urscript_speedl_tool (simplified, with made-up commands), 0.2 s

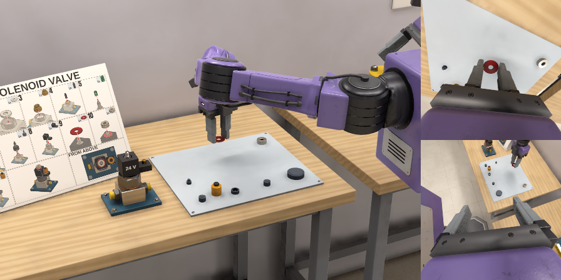R 420 609 1548, -74 67 -5, -18 -14 97, 94. L 7 863 1689, 0 100 0, 83 0 56, 33. Base. Camera 1782, -1 46 89, 100 2 0

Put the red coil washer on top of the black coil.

right: speedl(in_tool([0.000, 0.000, 0.000, 0.00, 0.00, 0.00]), a=5)
right: rq_move(0)
left: speedl(in_tool([-0.028, -0.219, -0.100, -0.02, 0.03, -0.23]), a=5)
left: rq_move(171)
set_base([0.000, 0.000, 0.00])
